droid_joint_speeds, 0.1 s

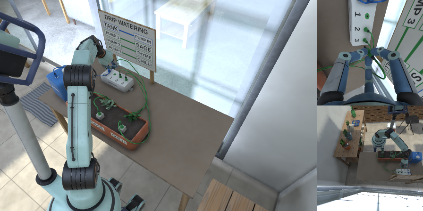R joints -40 32 69 -32 52 75, 568 368 997, 48 -2 -87, 82 -34 46, 10, tips 0 -15 147, 13 3 145, -11 1 142. Torso joints 192. Base. Camera -136 -432 1855, 53 35 -77, 55 -83 0

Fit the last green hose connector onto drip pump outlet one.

[-0.16, -0.01, 0.54, -0.86, -0.68, 0.01, 1.00, 0.000, 0.000, 0.000, 0.000, 0.000, 0.000, 0.000, 0.000, 0.000, 0.000, 0.000, 0.000, 0.00]
